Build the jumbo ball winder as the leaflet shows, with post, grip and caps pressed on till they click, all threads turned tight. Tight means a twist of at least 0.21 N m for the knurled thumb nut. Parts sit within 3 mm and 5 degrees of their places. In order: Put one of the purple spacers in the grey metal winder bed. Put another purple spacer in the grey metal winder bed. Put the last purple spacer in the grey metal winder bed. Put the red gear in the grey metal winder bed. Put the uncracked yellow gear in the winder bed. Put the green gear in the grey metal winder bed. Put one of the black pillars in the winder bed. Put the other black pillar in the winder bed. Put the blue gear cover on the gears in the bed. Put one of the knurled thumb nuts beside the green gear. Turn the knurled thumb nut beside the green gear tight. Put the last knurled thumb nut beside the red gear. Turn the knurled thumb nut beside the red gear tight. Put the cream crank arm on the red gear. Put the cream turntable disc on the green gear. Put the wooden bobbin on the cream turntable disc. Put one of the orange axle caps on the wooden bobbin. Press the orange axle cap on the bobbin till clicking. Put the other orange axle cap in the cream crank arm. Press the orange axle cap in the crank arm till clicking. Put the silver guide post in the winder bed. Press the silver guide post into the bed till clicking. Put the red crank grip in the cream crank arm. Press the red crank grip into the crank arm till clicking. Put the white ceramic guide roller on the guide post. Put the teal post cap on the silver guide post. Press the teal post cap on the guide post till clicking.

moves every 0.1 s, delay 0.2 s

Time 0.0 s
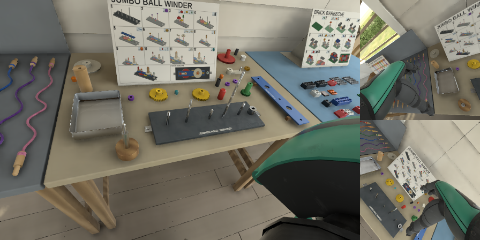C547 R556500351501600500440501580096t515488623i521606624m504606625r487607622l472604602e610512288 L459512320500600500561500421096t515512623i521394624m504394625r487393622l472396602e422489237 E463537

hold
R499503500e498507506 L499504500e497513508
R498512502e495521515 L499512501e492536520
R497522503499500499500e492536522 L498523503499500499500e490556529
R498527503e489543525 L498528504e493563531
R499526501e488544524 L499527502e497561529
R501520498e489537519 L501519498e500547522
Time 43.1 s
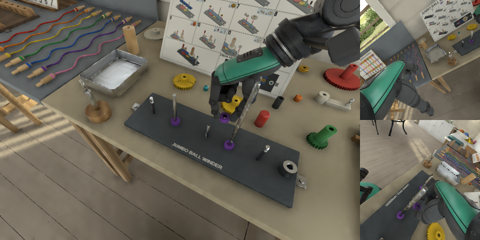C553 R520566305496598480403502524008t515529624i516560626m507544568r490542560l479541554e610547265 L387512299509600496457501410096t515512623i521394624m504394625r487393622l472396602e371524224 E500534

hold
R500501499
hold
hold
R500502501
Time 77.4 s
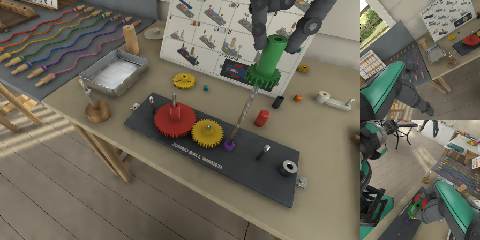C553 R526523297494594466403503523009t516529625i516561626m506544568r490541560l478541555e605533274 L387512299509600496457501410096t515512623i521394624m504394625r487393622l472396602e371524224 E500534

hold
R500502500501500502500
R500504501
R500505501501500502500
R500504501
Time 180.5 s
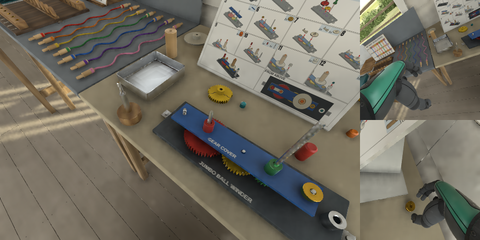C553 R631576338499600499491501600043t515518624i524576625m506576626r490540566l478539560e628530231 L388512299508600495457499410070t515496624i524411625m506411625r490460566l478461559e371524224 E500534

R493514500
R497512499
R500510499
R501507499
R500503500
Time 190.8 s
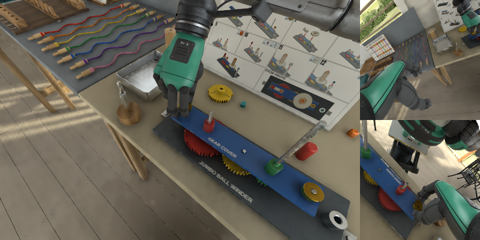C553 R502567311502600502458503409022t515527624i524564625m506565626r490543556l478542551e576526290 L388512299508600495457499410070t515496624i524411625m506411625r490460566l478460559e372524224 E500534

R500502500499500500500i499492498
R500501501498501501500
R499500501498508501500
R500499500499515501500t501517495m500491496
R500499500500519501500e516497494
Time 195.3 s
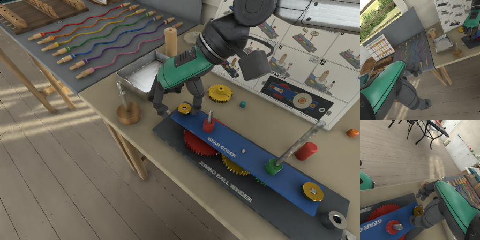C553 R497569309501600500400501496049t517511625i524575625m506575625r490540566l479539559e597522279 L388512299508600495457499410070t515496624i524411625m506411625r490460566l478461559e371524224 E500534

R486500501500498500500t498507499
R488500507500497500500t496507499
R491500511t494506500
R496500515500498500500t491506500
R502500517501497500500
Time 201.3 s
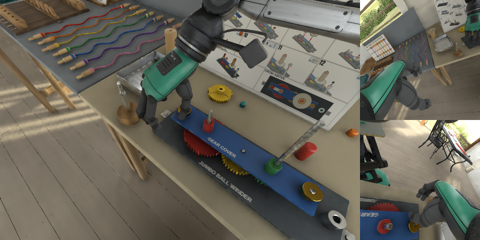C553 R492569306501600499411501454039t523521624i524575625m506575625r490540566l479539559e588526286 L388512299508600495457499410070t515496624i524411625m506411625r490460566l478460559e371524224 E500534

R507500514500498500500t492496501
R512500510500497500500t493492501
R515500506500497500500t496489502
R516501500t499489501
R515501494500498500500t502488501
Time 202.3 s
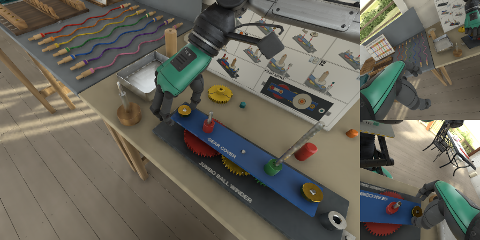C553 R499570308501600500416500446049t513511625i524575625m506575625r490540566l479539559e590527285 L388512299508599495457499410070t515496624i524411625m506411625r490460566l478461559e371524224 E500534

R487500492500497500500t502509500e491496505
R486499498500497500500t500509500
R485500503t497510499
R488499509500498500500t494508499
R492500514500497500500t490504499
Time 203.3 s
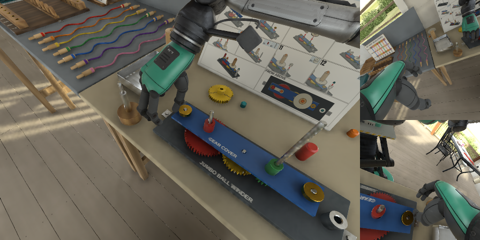C553 R493569309501600499420500440033t514527623i524575625m506575625r490540566l479539559e583527288 L388512299509599495457499410070t515496624i524411625m506411625r490460566l478461559e372524224 E500534

R517501497500497500500t504491502m500498500
R517502497t507490502e511498495
R516503502t511494502
R512504504t510502502i500495500m500495500
R506503503499502500500t504502500
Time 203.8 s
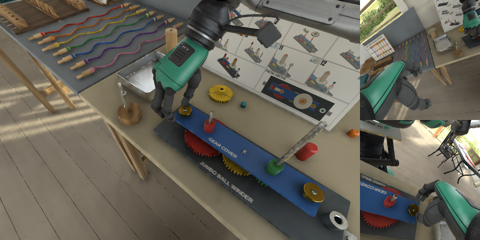C553 R499569311501600500423501437036t507522624i524573625m506573625r490540566l479539559e586527287 L388512299509599495457499410070t515496624i524411625m506411625r490460566l478461559e372524224 E500534

R501500501500503500500i500495500m500495500
R500499500500504500500i500495500m500495500
R500499500500503500500i500495500m500495500
R500499500500503500500i500495500m500495500
R500500500500509500500i499495500m500495500
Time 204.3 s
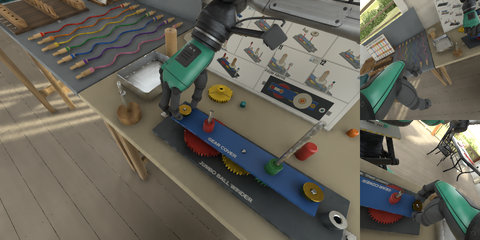C553 R501570312501600499420500440029t515522625i524566625m506566625r490540566l479539559e588527285 L388512299509599495457499410070t515496624i524411625m506411625r490460566l478461559e372524224 E500534

R501500500500520500500t500505499i499499499m500499499
R501500501500528500500t500512498i499496499m500496498r500500498l500501499
R502500501501530500500t501519495i499492497m500492496r500500497l500500497e521492486
R501499501501523500500t502521494i498489497m500489495l501500497
R500499501500512500500t503519494i498489496r500500497l501501497
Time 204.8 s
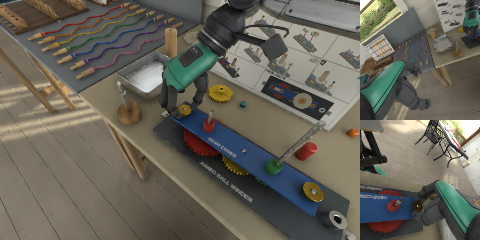C553 R501570312501600499406501465023t515526624i524564625m506565625r490540565l479539559e593527283 L388512299509599495457499410070t515496624i524411625m506411625r490460566l478460559e371524224 E500534

Rt505520494i497487496m499487495r500500497l501501498
Rt506520494l500500498
Ri497488496r500500497l500500498
R500499501501503500500t506521494l500500498
R501499501501513500500
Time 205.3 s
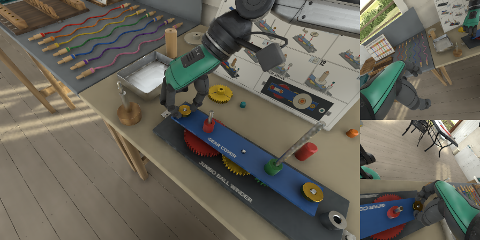C553 R501570311501600499402501480021t513527624i524562625m506564625r491540561l479540555e597525280 L388512299509600495457499410070t515496624i524411625m506411625r490460566l478460559e371524224 E500534

R501499501501524500500t507521494r499501497l500501498
R501499501500530500500e512487489
R501499501500528500500
R501499501500518501500
Rt509521494r500501499l500501499
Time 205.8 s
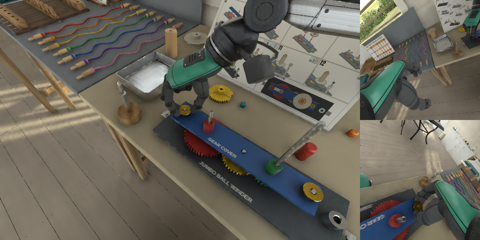C553 R501570312501600499401501511020t513528624i524563625m506563625r490541557l479541552e601523277 L388512299509599495457499410070t515496624i524411625m506411625r490460566l478461559e372524224 E500534

hold
hold
R501499500500512499500
R501499499500524499500t510521494i498487496r500502499
R501499499501530499500
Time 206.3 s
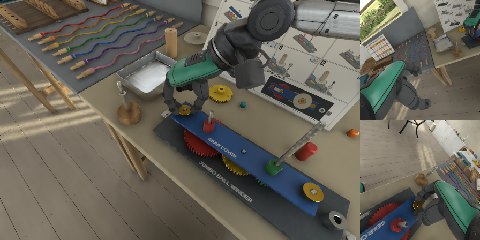C553 R501570312500600499402500522020t512528624i524563625m506563625r490542556l478542551e602521275 L388512299509599495457499410070t515496624i524411625m506411625r490460566l478460559e372524224 E500534

R500499499501529500500e498486498
R500499499500520500500t512520493i497487495
hold
Rt514521493
hold
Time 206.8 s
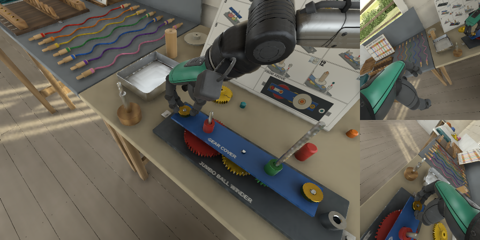C553 R501570312500600499420501559020t510528624i525562625m506563625r490543556l478542551e602516274 L388512299509599495457499410070t515496624i524411625m506411625r490460566l478461559e371524224 E500534

Rt515521493
R501499499500507500500
R501500499500518500500
R500500498500527499500
R500500498500531499500e486488508
R499500498500526500500t516521493i496486495
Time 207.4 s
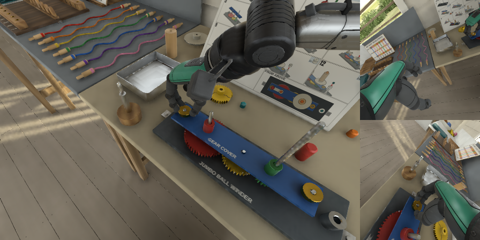C553 R501570312500600499426501567020t511528624i525562625m506563625r490543556l478542551e602515274 L388512299508599495457499410070t515496624i524411625m506411625r490460566l478461559e371524224 E500534

R499499497t516521493i496485495m500491497
hold
R500500499500502499500
Rt507520493
hold
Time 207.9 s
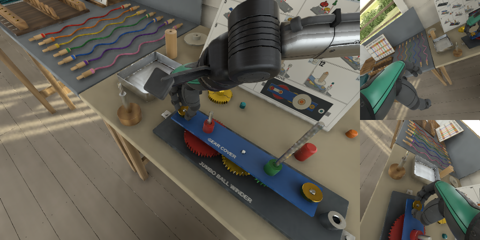C553 R502571312500600500451500587020t519528624i525563625m506562625r490543556l478542551e598512277 L388513299508599495457499410070t515496624i524411625m506411625r490460566l478461559e371524224 E500534

R500500499500502500500t506520494m500490496
R500500499500512500500
R500500499500523500500
R500500499500530499500t505521494e477491513
R500500499500529499500
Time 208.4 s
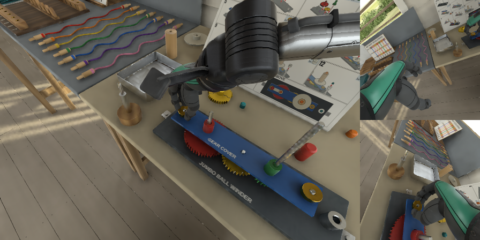C553 R501571312500600500456500590020t519528624i525563625m506562625r490543556l478542551e597512278 L388512299508600495457499410070t515496624i524411625m506411625r490460566l478461559e371524224 E500534

R500500499500519500500
R500500499500509500500t510522493
hold
Rt501519493m500488495
hold
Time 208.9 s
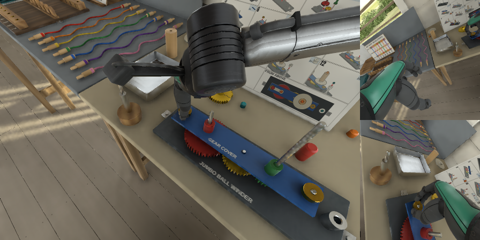C553 R501570312500600500491500600018t521529624i524561625m506563626r490543556l478542551e589509282 L388512299509599495457499410070t515496624i524411625m506411625r490460566l478461559e372524224 E500534

Rt500509498i498493498m500494498
R502499499500499500500t500500501i500500501m499500500
R502499499500497500500t500499500i500501500m499501500
R502500499500497500500t500499500i500501500m500501500
R502500500499497500500t500498499i500501499m500502499
R501500500499497500500t500497500i500502500m500502500
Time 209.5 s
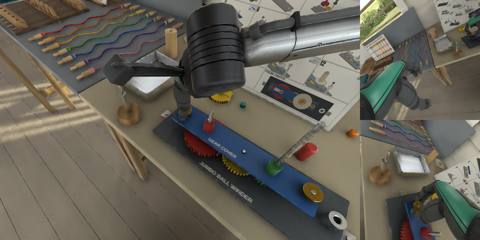C553 R501570312500600501490499600021t522528625i524563626m506565626r490543556l478542551e589509282 L388512299509599495457499410070t515496624i524411625m506411625r490460566l478460559e372524224 E500534

R500500500500486500500t497492500i500509499m500508499r500498504l500499503e513500493
R500500500500465500500t495494500i499510499
R501499500500451500500t495497500i499507499r500498507l501498506
R501500500500447501500t496500500i499501500m500501500r500500504l500499503
R500499500500449501500r500500504e520514488
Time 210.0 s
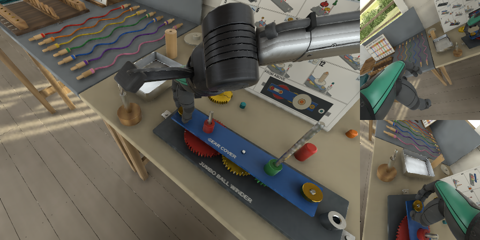C553 R501571312501600500467501595035t520521624i524572625m506572625r490542558l478541553e594510279 L388513299509599495457499410070t515496624i524411625m506411625r490460566l478461559e372524224 E500534

R500499501500450501500i500499501l500500502
R500499501500452501500t499502500m500499500r500499503l501499504
R500498501500467502500t499505500i500496500m500495500
Ri500495500r500499502
R500499499500499500500t500504500i500495500m500495500
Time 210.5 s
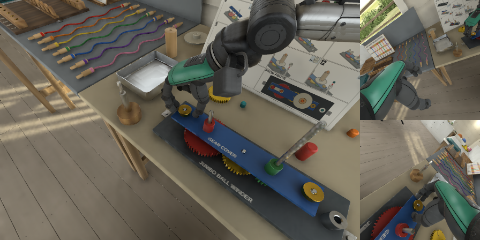C553 R502570312502600500406502535037t516521624i524573625m506573625r490541564l478539558e603518275 L388512299509600495457499410070t515496624i524411625m506411625r490460566l478461559e372524224 E500534

R500500500500503500500t500504500i500495500m500495500
R500500500500504500500i500495500m500495500
R500500500500504500500t500499500i500495500m500495500
R500500500500512500500t500503499i500498499m500499499
R500500500500521500500t501513497i499494498m500495498r500500498l500501498
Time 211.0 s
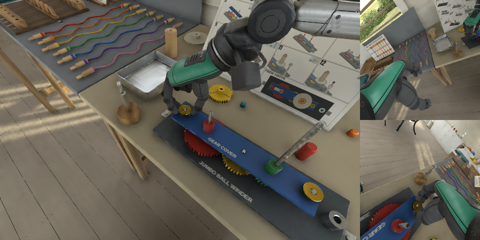C553 R501570312501600500403501526024t515527624i524566626m506566625r490540566l479539560e602519275 L388512299508600495457499410070t515496624i524411625m506411625r490460566l478460559e371524224 E500534

R501500499500528500500t502523493i498490497m500492496r500500497l501500497
R500499499500529500500t504526492i498488497m500490496l501500497
R500499500500521500500i498487496m500489496r500500497l501500497
R500499500500510500500t508524492m499488495r500500497
Rt510524492r500500497l500500498
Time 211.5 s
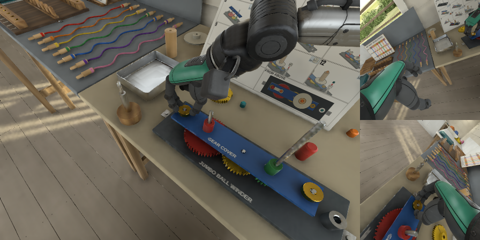C553 R501570312501600499418501558020t511529624i524564625m506564625r490540564l479539557e602516274 L388512299508600495457499410070t515496624i524411625m506411625r490460566l478460559e371524224 E500534

Rr500500497l500500498
Rt511525491l500500498
R500499500500505500500t512525491r500501497l500501498
R500499500500516500500
R500500500500525500500
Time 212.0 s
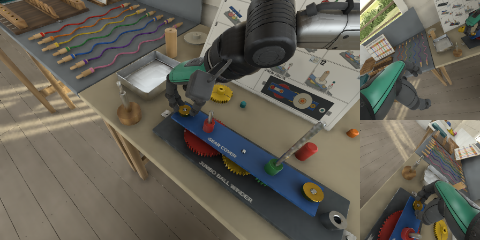C553 R501570312501600499424501565019t510530624i524564625m506564625r491540559l479539553e602515274 L388512299508600495457499410070t515496624i524411625m506411625r490460566l478461559e371524224 E500534

R500500500500530499500t514525491i497488496r499501499l500501499
R499499499500527499500e485488509
R499499499501516500500t516524491i497486495m500490496l500501499
R498499498t517524491i497485495m500493497r500501499l500501499
R497499497500501500500
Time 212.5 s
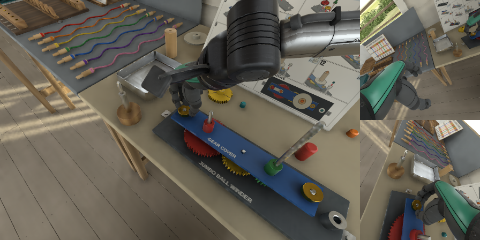C553 R502570312501600500456501590016t509531623i524565625m505560623r490541557l478541552e598513277 L388512299508600495457499410070t515496624i524411625m506411625r490460566l478460559e371524224 E500534

R496499497t517524492m500496499r500501499
hold
R496499497499509500500
R496499497499520500500t518524490i497484494r500501500
R495499497500528500500
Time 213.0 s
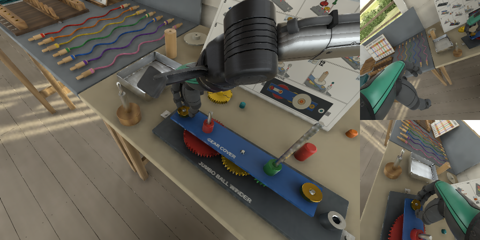C553 R502571313500600500458500591016t510531623i524565625m506559623r490542556l478542551e597512277 L388512299508600495457499410070t515496624i524411625m506411625r490460566l478461559e371524224 E500534

R494499497500529500500e470489514
R494499497500521500500t509521492i498487496m500494497e477490510
R494499498500510499500e486494506
Re494501504
R496499499500500500500
